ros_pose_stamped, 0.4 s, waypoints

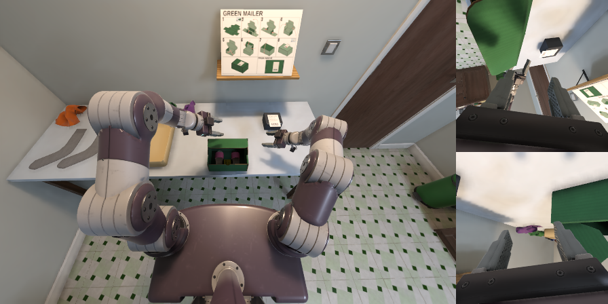R 572 -231 924, 44 66 -61, -89 40 -22, 70. L 498 40 1107, 37 -66 -65, 90 10 41, 56. Base. Head 0 57. Camera 13 -1 1649, 54 0 -84, 0 -100 0
right_pose: {position: {x: 0.5717, y: -0.2314, z: 0.9240}, orientation: {x: -0.528, y: 0.725, z: 0.151, w: 0.415}}
right_gripper: {position: 0.0698}
left_pose: {position: {x: 0.4985, y: 0.0404, z: 1.1068}, orientation: {x: 0.662, y: 0.623, z: -0.098, w: 0.404}}
left_gripper: {position: 0.0562}
base: {forward: 0.0000, left: 0.0000, turn_left: 0.000}
head: {pan: 0.001, tilt: 0.996}

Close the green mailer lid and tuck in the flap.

right_pose: {position: {x: 0.5716, y: -0.2316, z: 0.9238}, orientation: {x: -0.528, y: 0.725, z: 0.151, w: 0.415}}
left_pose: {position: {x: 0.5144, y: -0.0252, z: 1.1101}, orientation: {x: 0.701, y: 0.599, z: -0.091, w: 0.376}}
left_gripper: {position: 0.0602}
head: {pan: 0.004, tilt: 0.996}
